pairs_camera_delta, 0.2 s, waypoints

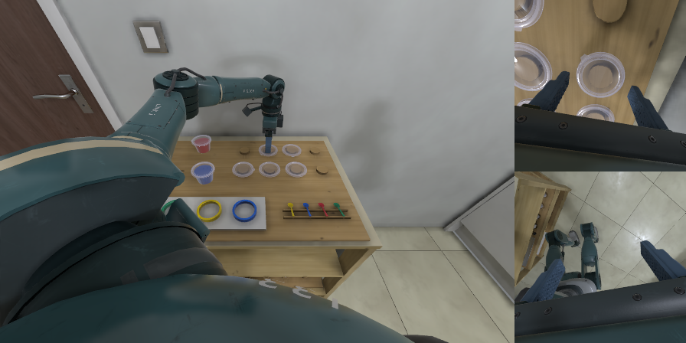R 366 154 17, 0 73 68, 71 48 -52, 110. L 46 -112 716, -1 74 68, 12 -67 73, 85. Base. Head 45 43. Camera 461, 0 -73 -68

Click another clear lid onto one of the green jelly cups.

R: position x=+0 y=+0 z=+0 | L: position x=-1 y=+9 z=+8 rotation rx=+0.0 ry=+0.1 rz=+0.0 | base forward=+0 left=+0 turn_left=+0.0
